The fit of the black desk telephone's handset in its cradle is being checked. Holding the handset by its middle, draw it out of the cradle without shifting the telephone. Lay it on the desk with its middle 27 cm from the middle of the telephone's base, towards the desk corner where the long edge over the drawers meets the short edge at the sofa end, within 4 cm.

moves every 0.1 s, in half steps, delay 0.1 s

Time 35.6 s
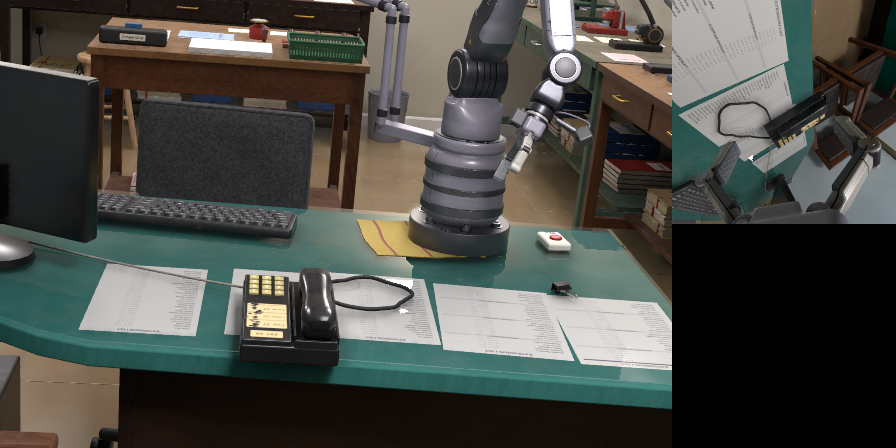C517 R580611693458583462507461408092

hold
R500500498
R498502490497502496500
R495504479493506493500
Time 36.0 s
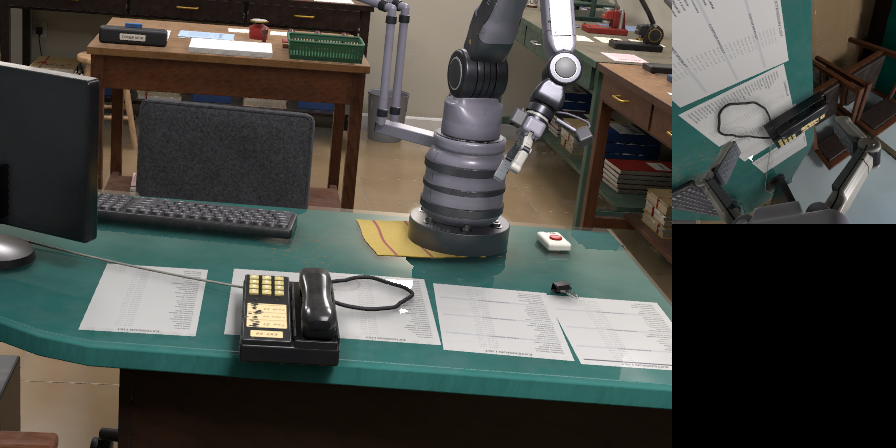C517 R580611693458583462507461408092

R488506463486512488500
R482508450481516483500
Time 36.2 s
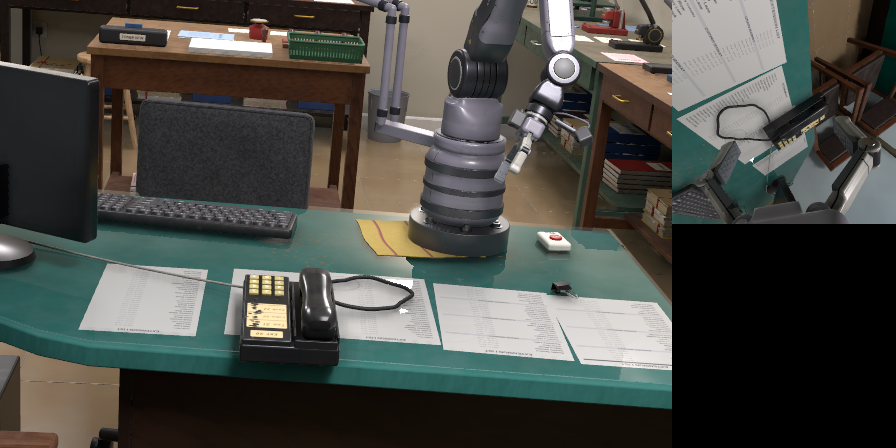C517 R579611691459583461504459409092

R476510439478520477500
R471512432477522471500
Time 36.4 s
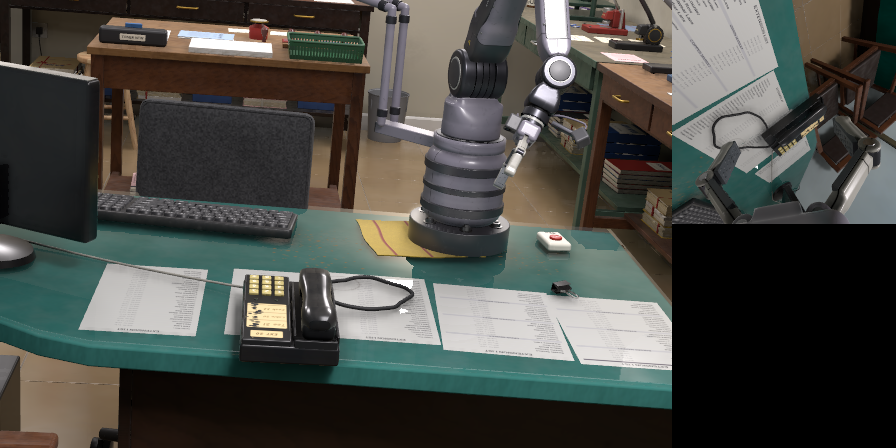C517 R578612686462582458496453412092

R462514425475526468500
R451516423474528464500
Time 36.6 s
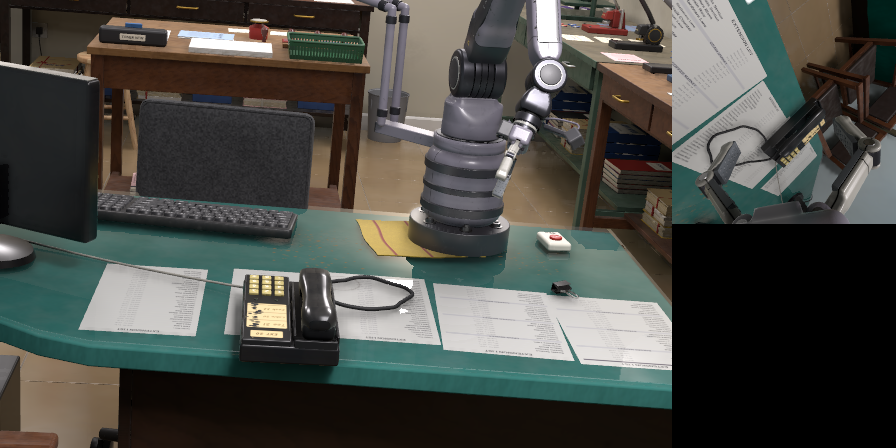C517 R575613679467582454484447416092

R442518426478532461500
R431522432481534456500
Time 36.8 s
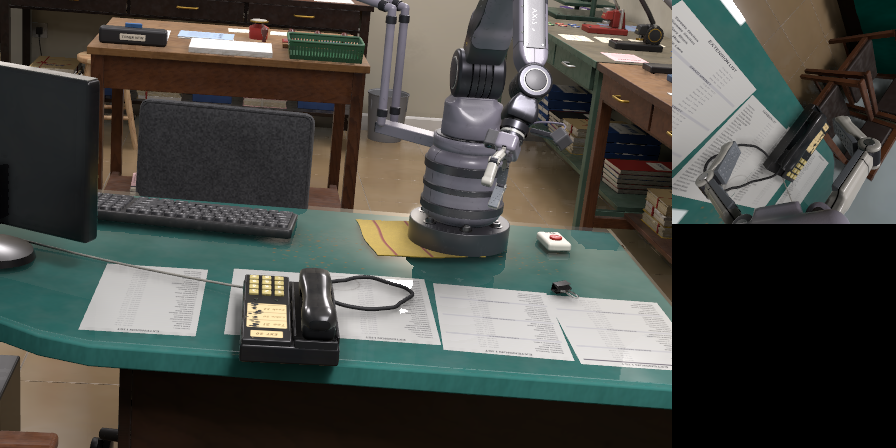C517 R570615671473582450469443424092

R421526438483536456500
R411528449487536456500
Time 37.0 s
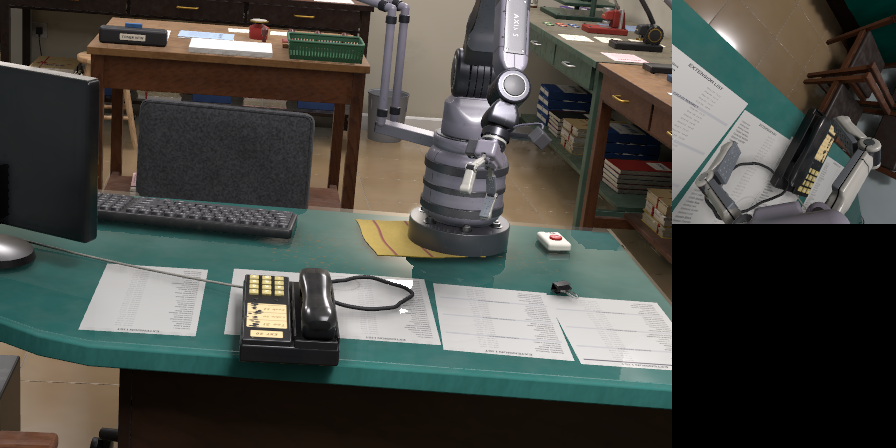C517 R563617664479582447452444433092

R405530462491538457500
R397534478497538456500
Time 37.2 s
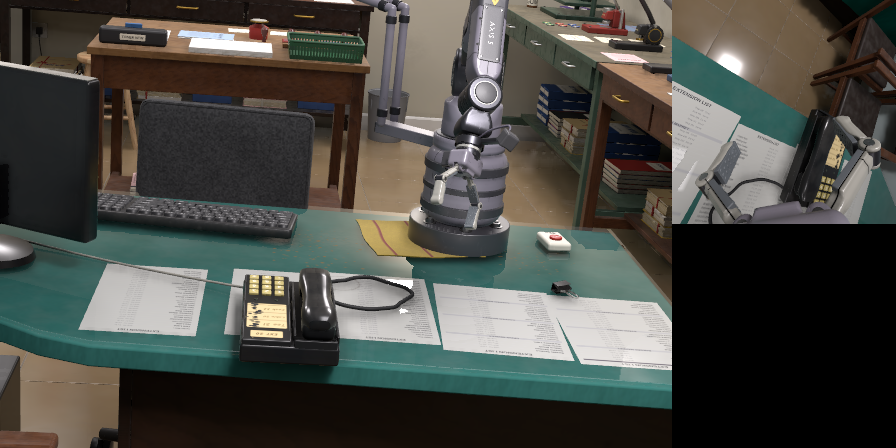C517 R554620658485583446435450442092

R396538492502538459500
R396538506508538462500
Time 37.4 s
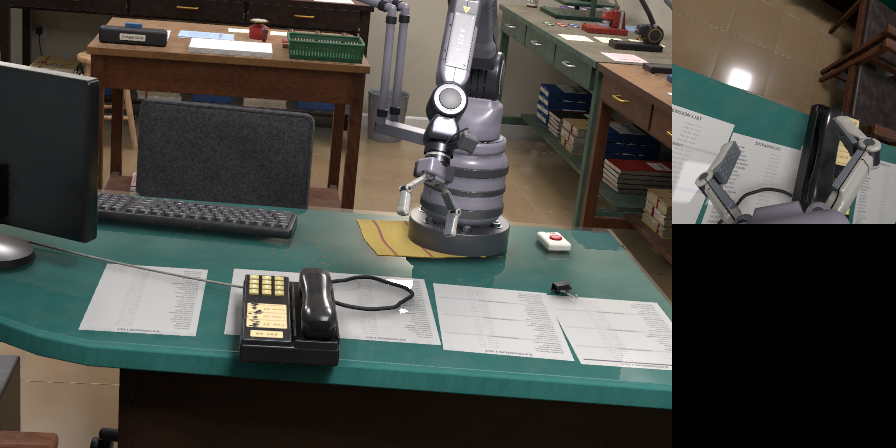C517 R543624656491583445421461453092

R398538518511540468500
R405538527512538472500
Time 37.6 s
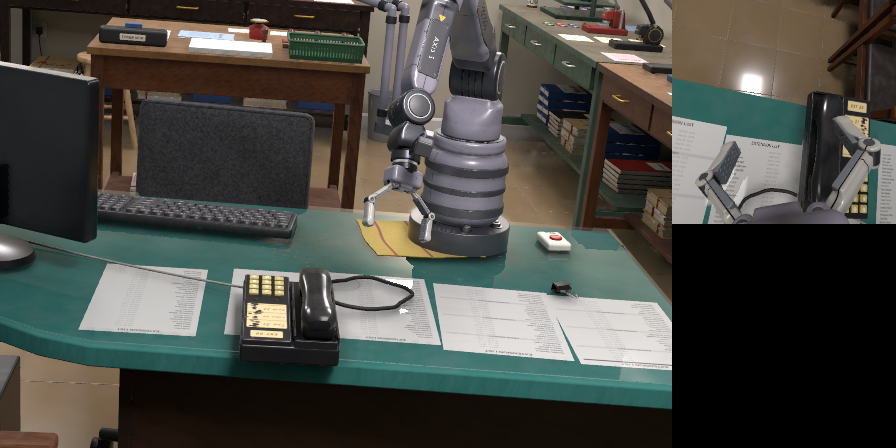C517 R532628656496586449411474463092

R414536532512534476500
R422530535513530480500
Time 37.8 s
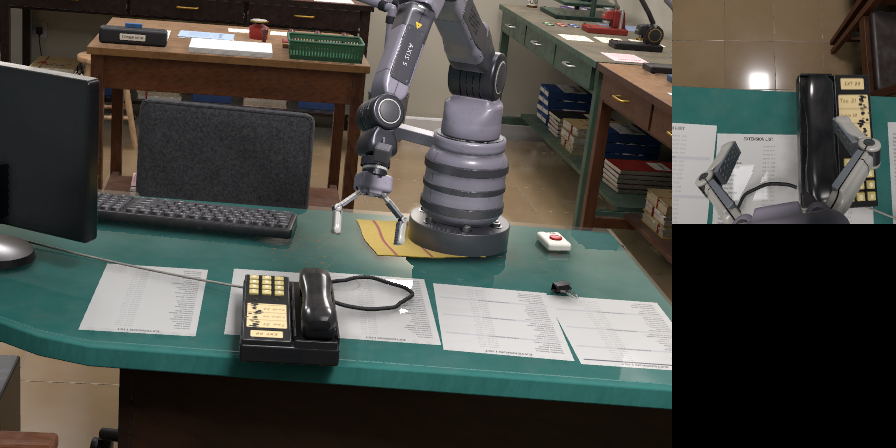C517 R522632659498588453404485475092

R434526533512526484500
R450520528508522489500
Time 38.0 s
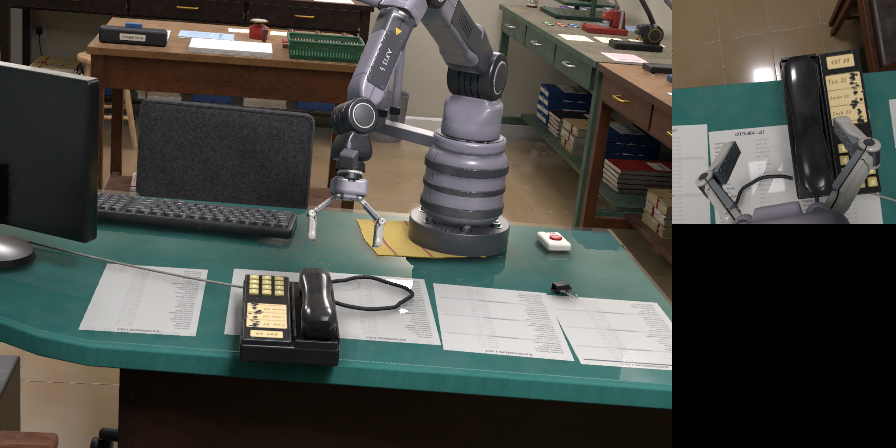C517 R514635662500591458401493485092

R467514521507516493500
R482508513503508495500
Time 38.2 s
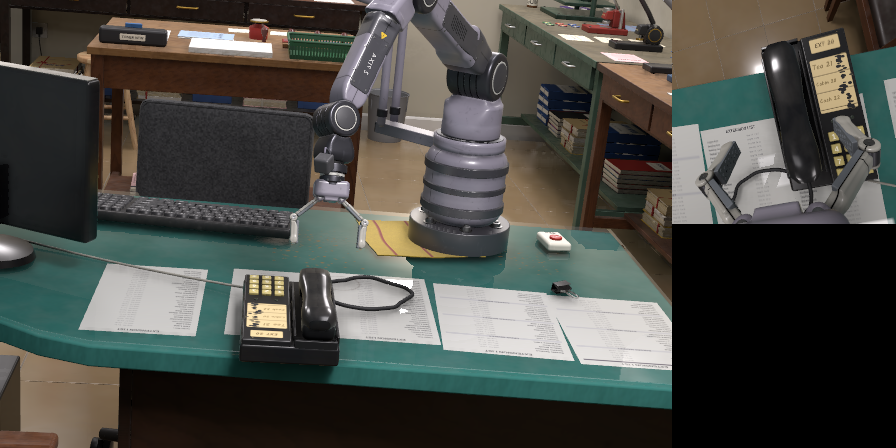C517 R508638665501592461400498493092

hold
R498500500500500500500
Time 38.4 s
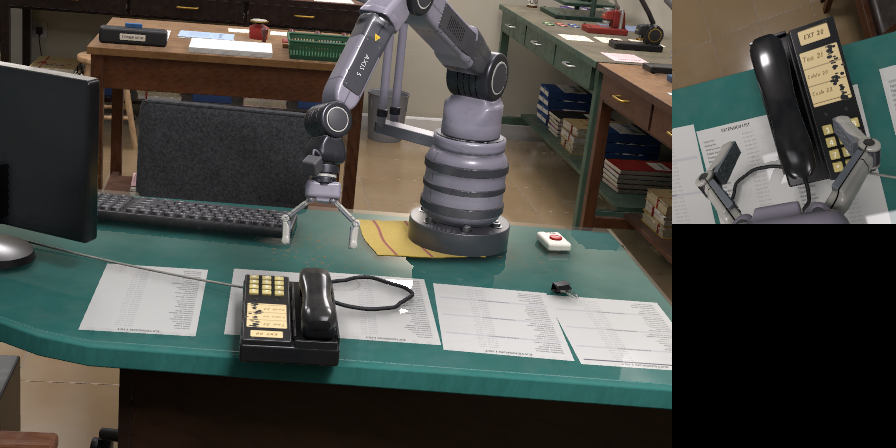C517 R506639667501593462400500497092

hold
hold
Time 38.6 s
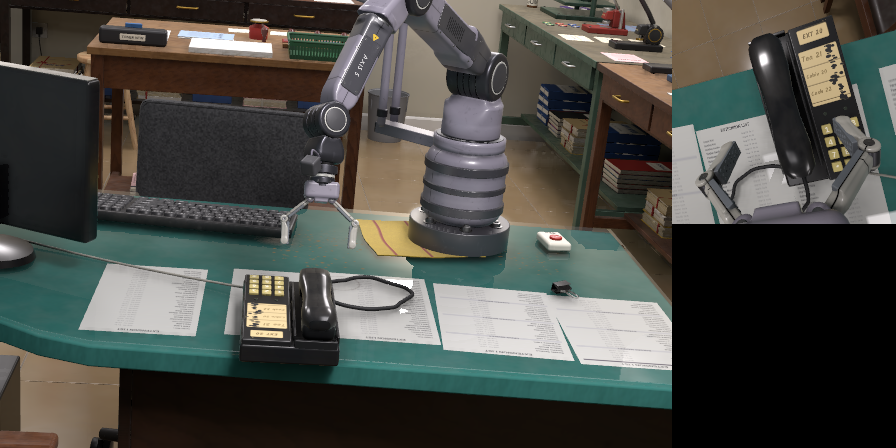C517 R506639667501593462400500497092

R501512496
R500526490500498500481
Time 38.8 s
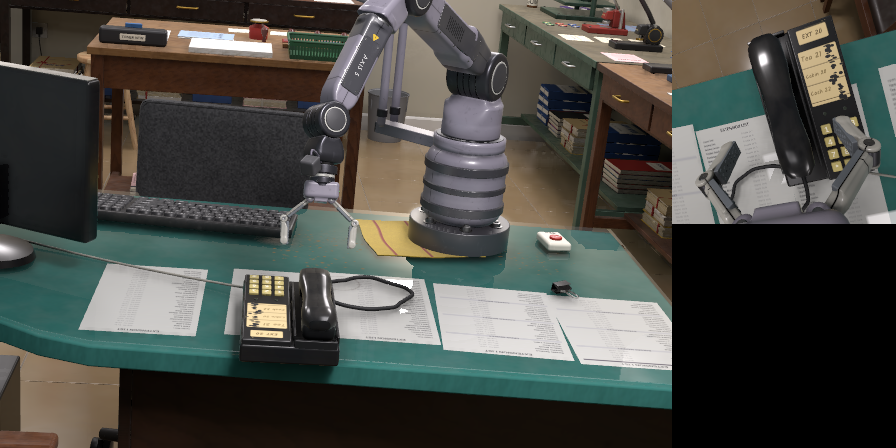C517 R506639667501593462400500497092

R501548484500494500500
R502562477500492500471
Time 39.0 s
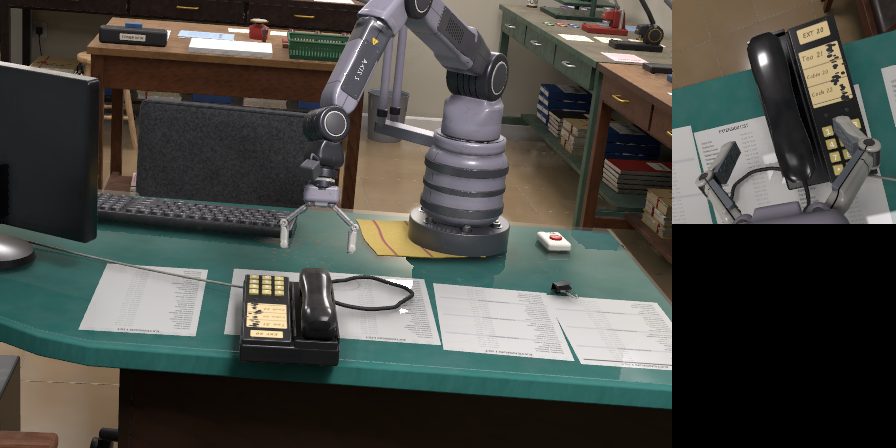C517 R506641666501593462400500497092

R502562477500494500500
R501552480500496500476
